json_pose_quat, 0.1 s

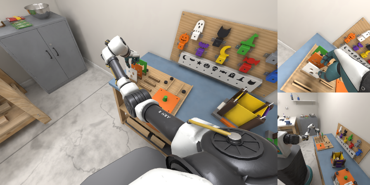R 656 -305 166, 3 -5 -100, 42 -90 6, 27, tips 16 26 125, 24 68 125, 6 67 125, -10 40 66, -21 39 60. Base. Head -29 49. Camera 79 -40 642, 55 -31 -77, -48 -88 2
{"arm": {"position": [0.656, -0.305, 0.166], "rotation": [0.026, 0.976, 0.217, 0.010], "gripper": 0.027, "thumb": [0.016, 0.026, 0.125], "index": [0.024, 0.068, 0.125], "middle": [0.006, 0.067, 0.125], "ring": [-0.010, 0.040, 0.066], "little": [-0.021, 0.039, 0.060]}, "base": [0.000, 0.000, 0.000], "head": [-0.499, 0.851]}

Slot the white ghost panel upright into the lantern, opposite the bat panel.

{"arm": {"position": [0.657, -0.305, 0.158], "gripper": 0.020, "thumb": [0.015, 0.032, 0.125], "index": [0.024, 0.064, 0.126], "middle": [0.006, 0.062, 0.125], "ring": [-0.010, 0.040, 0.065], "little": [-0.020, 0.039, 0.059]}, "head": [-0.500, 0.848]}
